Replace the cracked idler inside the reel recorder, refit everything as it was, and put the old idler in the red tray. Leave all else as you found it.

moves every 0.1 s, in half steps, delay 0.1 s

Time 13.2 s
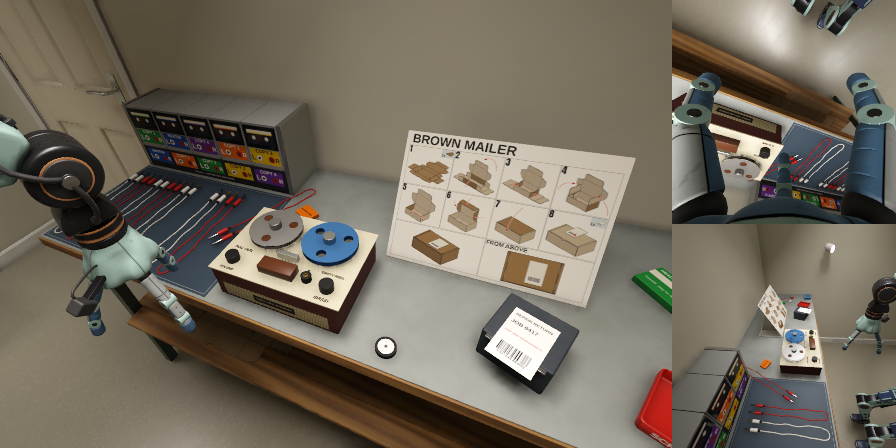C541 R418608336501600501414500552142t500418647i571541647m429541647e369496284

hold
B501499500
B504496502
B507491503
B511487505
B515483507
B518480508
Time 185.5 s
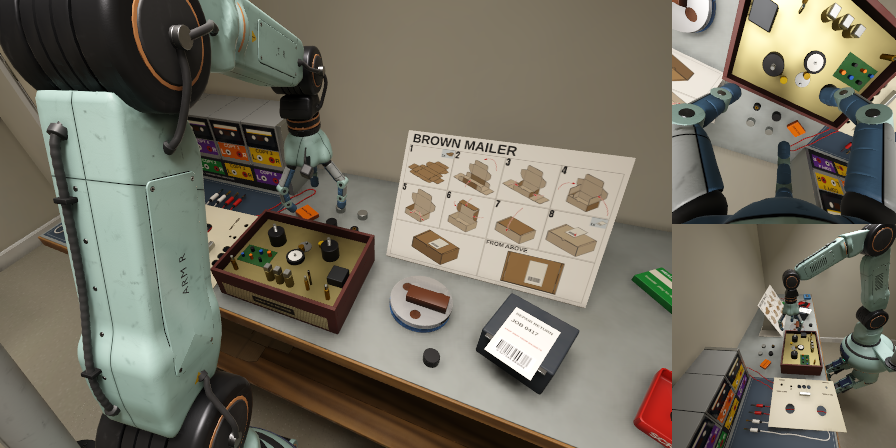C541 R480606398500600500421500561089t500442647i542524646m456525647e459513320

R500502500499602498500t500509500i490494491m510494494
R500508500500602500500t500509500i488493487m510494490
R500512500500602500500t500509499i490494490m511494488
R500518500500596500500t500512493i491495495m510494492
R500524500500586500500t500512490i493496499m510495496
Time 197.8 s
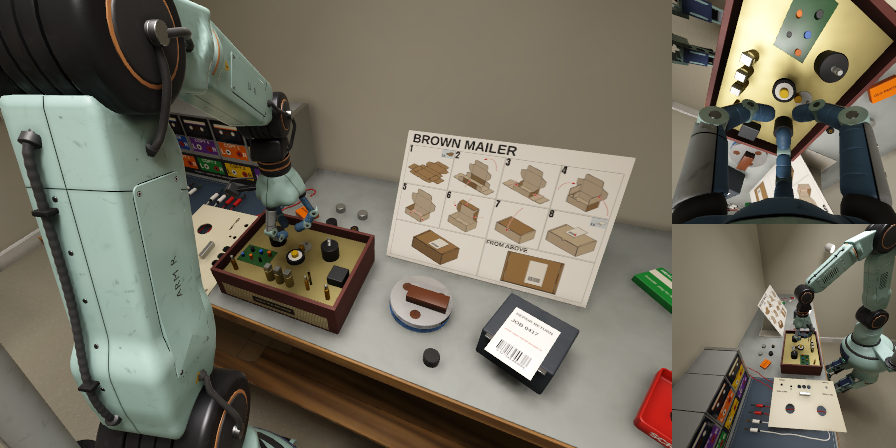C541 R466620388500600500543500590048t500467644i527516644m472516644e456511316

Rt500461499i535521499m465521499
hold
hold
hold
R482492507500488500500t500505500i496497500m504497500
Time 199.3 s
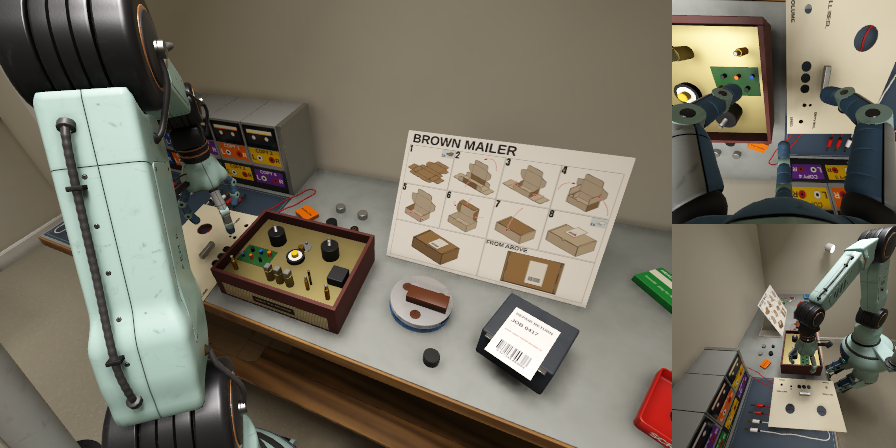C541 R418621406501600500430501571089t500443647i543525647m456525647e443520336

R421574532500440503500t500508500i490494500m510494500
R448580521500460503500t500508500i489494500m511494500
R476572509501482502500t500511500i489494500m511494500
R494556502501494502500t500512500i491495500m510494500
R500536500t500512500i495497500m505497500
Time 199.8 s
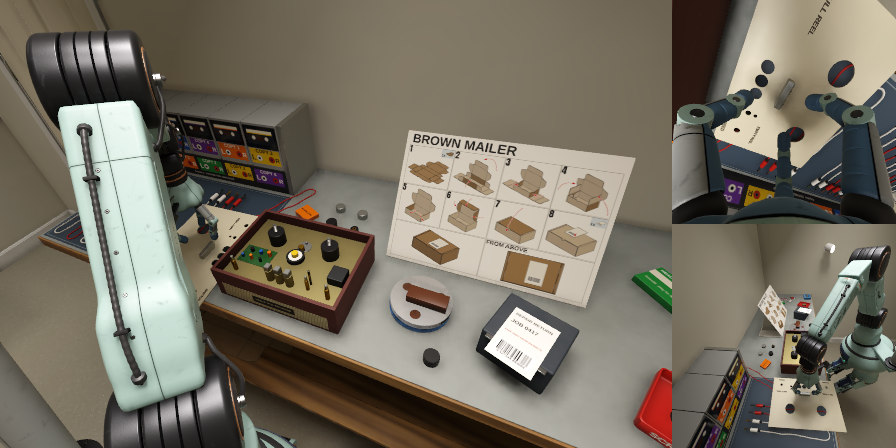C541 R403639412501600499408501539056t500457647i528516647m472516647e434530348

R502516499t500513500i497498500m503498500
Rt500505499i493496498m507496498
R500500500t500519493i475486487m525486487
Rt500507498i493496497m507496497
Rt500516494i486492492m514492492
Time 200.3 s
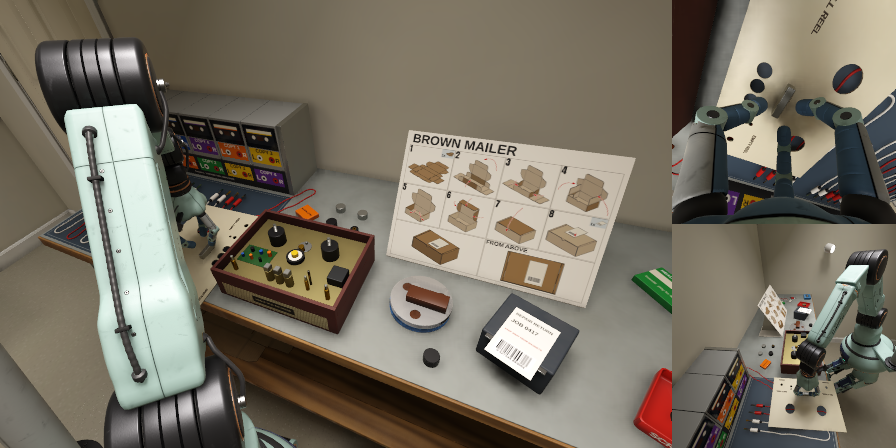C541 R403642412500600500408500539015t500478643i511506641m489506641e434530348

Rt500493504i514508507m486508507
R500506500504500499500
R500518500510500497500i514508506m486508506
R500526497513500497500t500497501
R500528497510500500500
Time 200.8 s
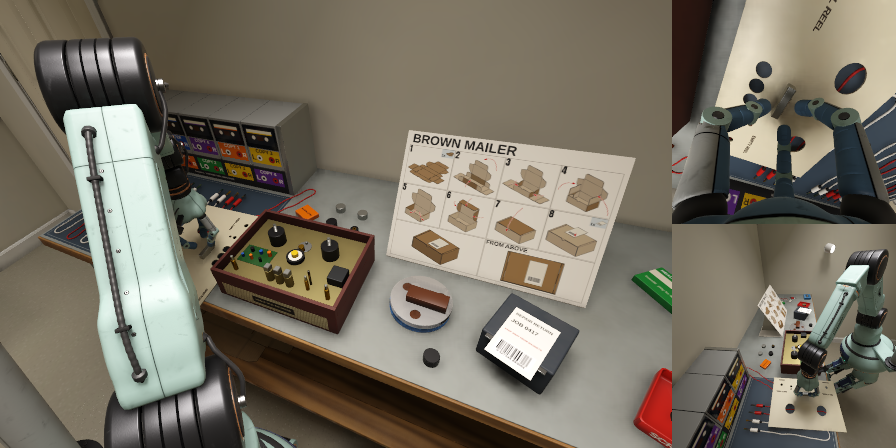C541 R403645412501600505408499539035t500473647i522513646m478513647e434530348

R500524500504500499500
R500520500502500499500
R500514500
hold
hold
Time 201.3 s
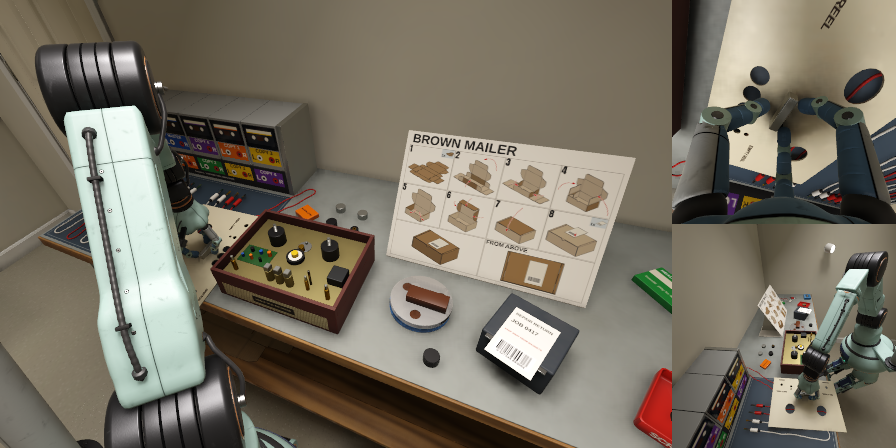C541 R403650412502600508408498539038t500473647i523514647m477513647e433531349

R500500500
hold
Rt500505500i496497500m504497500
R499500498
Rt500505500i496497500m505497500
Rt500505500i495498500m505498500
Rt500505500i495498500m505498500
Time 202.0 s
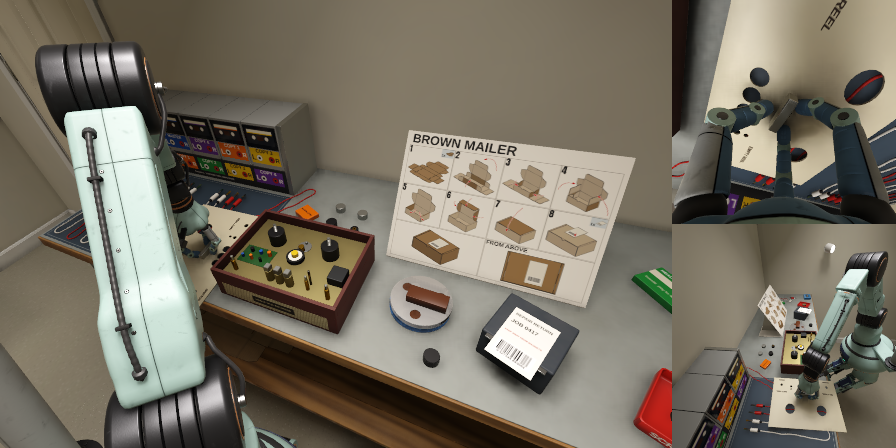C541 R403650412502600508408498539028t500479647i519511647m481511647e433531349

Rt500505500i495497500m505497500
Rt500505500i495497500m505497500
Rt500505500i500499500m505496500
Rt500500499i501500499m506496499
Rt500499499m506495499
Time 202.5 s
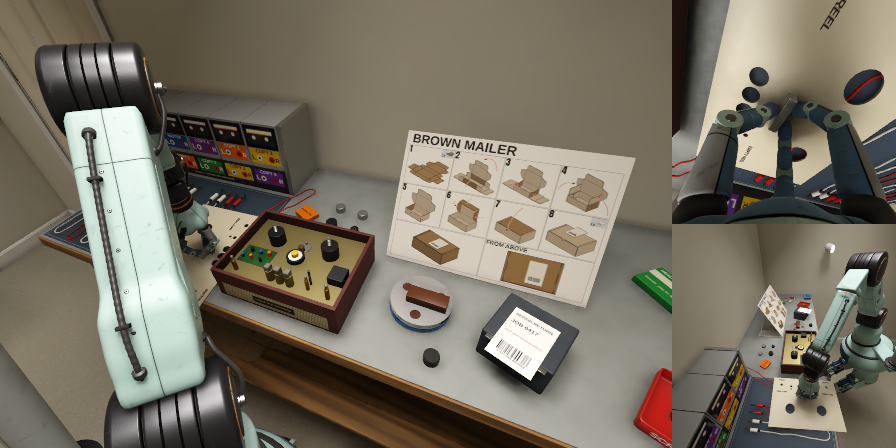C541 R403650412502600508408498539017t500485647i515510647m486509648e433531349

Rm507494498
Rt500502500i499499500m502497499
Rt500520490i478487487m521486484
Rt500535475i461477465m536477461
Rt500543462i458474449m541473443
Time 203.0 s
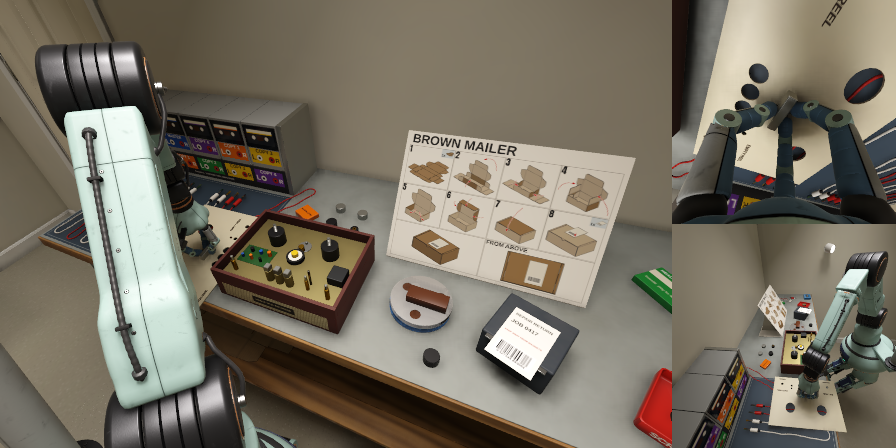C541 R403650412502600508408498539006t500484647i508507643m496506645e433531349

Ri463476452m537473448
R500486500t500541465i463475453m538473446
R500464500t500540466
R500434500
R500402500
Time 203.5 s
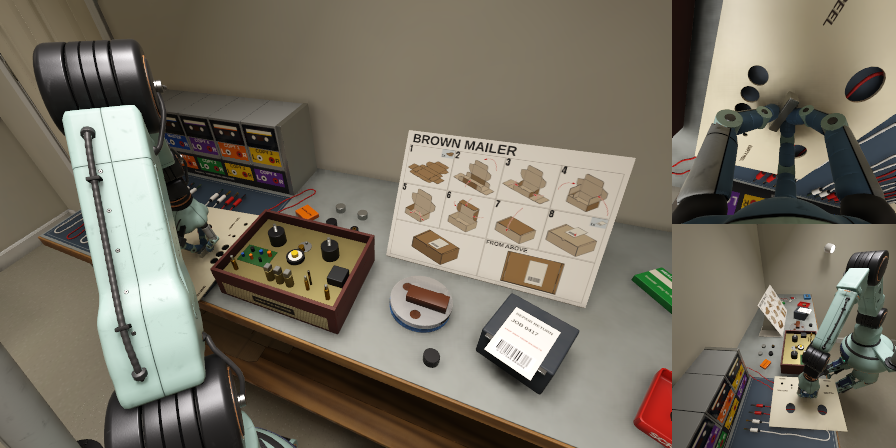C541 R403646412502600508408498539005t500486645i506507642m497507644e434528346

R500392500
R500402500
R507428497500506500500
R522452490501518502500
R550472476501538504500
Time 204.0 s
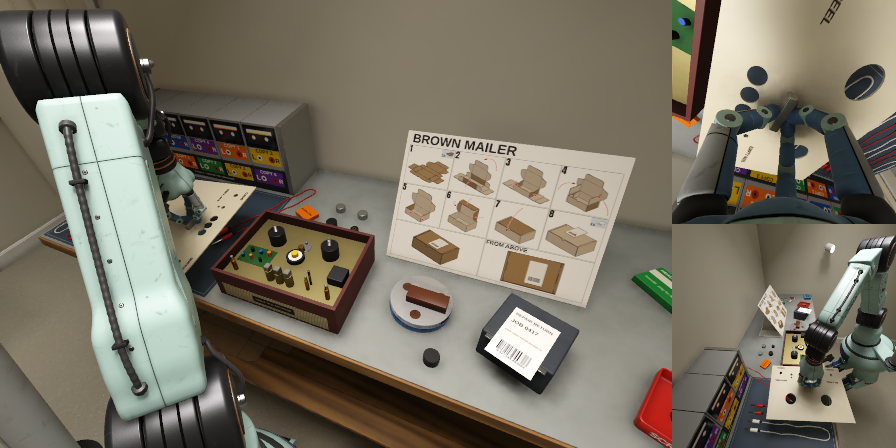C541 R405622411502600508409498542005t500486645i506507642m497507644e439521336

R580478459499562506500
R600480448499578506500
R609484444501584504500
R609488444501584504500
R610490443501588504500
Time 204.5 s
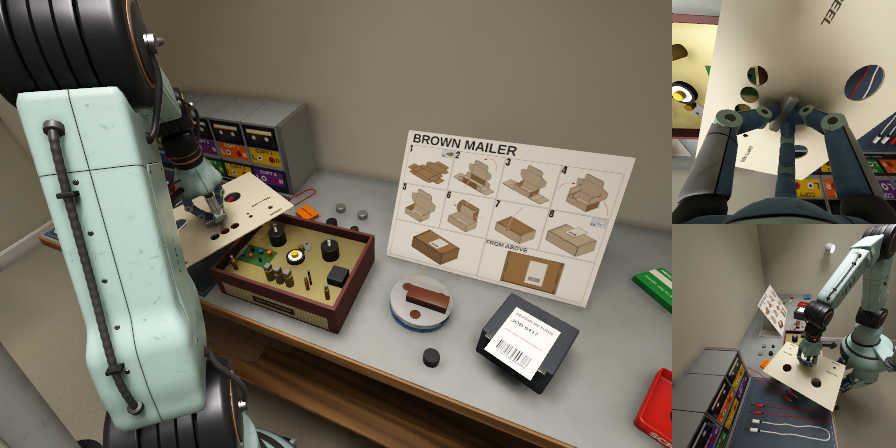C541 R429618399502600508452494588005t500486645i506507642m497507644e450513321

R610492443501588504500
R609494444501586504500
R600496448500578503500
R582500458500564503500
R557508472500544500500
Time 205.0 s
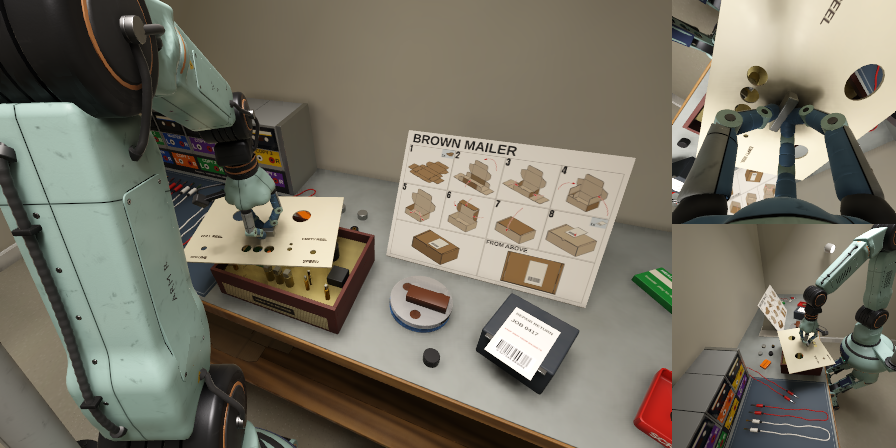C541 R457617385502600506528493596005t500486645i506507642m497507644e455509307

R530516486500522500500
R509516495
R502508499500502497500
hold
hold
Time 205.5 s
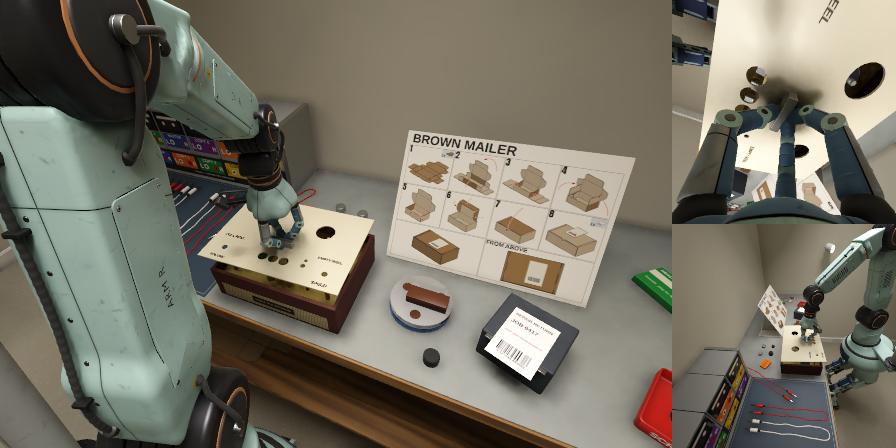C541 R463621382503600506543494590005t500486645i506507642m497507644e455509308

R503506500
R503514500502502499500
R503516500
R502512499
R500512500
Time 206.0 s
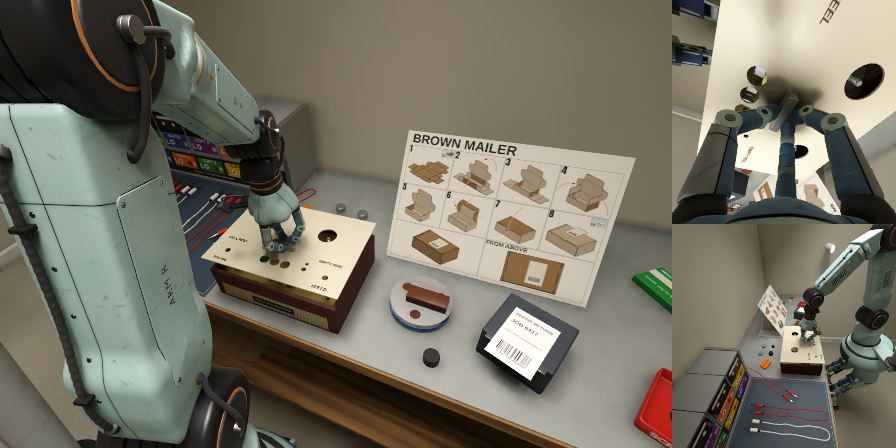C541 R464624382504600506544493590005t500486645i506507642m497507644e455509310

R500512500
R500514500
R500514500
R499512498
R500512500
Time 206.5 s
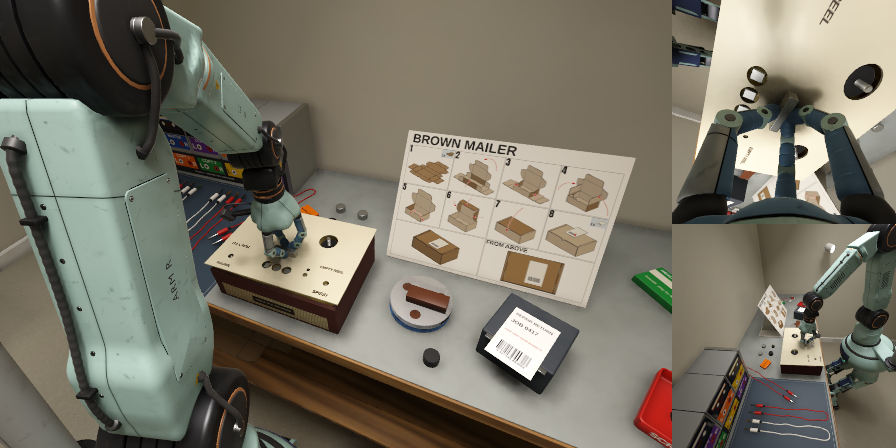C541 R464629382504600506544493590005t500486645i506507642m497507644e455510313

R500510500
R502508499
R500504500
hold
hold
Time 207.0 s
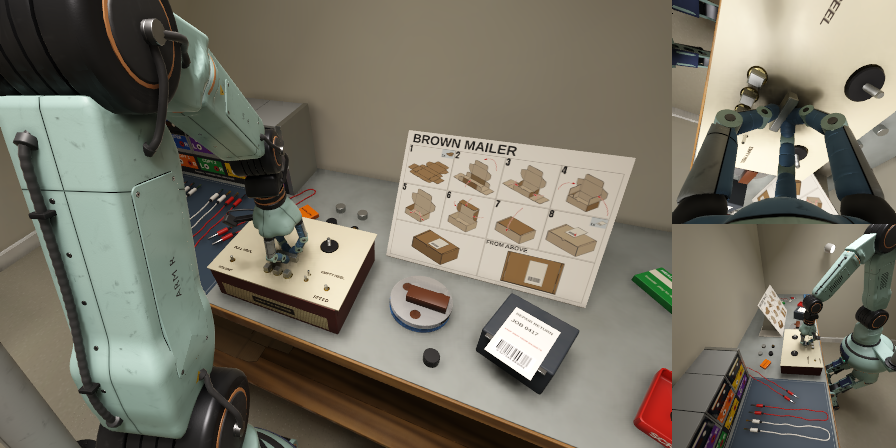C541 R464631382504600506544493590005t500486645i506507642m497507644e456511315

hold
R500498500t500523486i477484480m525482477
R500496500t500501500i499500500m501500500
Rt500498500i501501500m499501500
R500492500t500496500i503501500m497501500
R500474500t500490500i509503501m487505500
R501458502498504501500t500488500i510503502m486505501
